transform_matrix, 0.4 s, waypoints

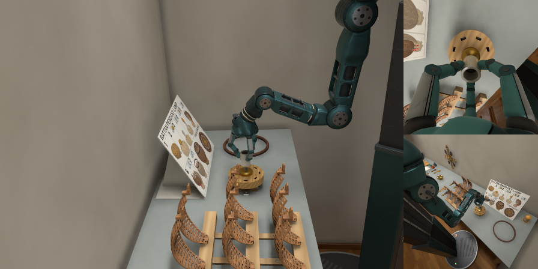R 357 226 136, 1 0 -100, -88 -48 -1, 30, tips 0 -23 152, 20 12 152, -21 12 151. Base. Camera -406 1245 855, 62 -65 -44, -74 -67 -7
matrix: 0.475 -0.880 0.008 0.357 -0.880 -0.475 0.000 0.226 0.004 -0.007 -1.000 0.136; gripper: 0.030; thumb: 0.000 -0.023 0.152; index: 0.020 0.012 0.152; middle: -0.021 0.012 0.151
base: 0.000 0.000 0.000

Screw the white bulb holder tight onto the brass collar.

matrix: 0.479 -0.878 0.007 0.357 -0.878 -0.479 0.001 0.227 0.003 -0.007 -1.000 0.125; gripper: 0.015; thumb: 0.000 0.004 0.138; index: -0.013 -0.007 0.130; middle: 0.009 -0.005 0.132
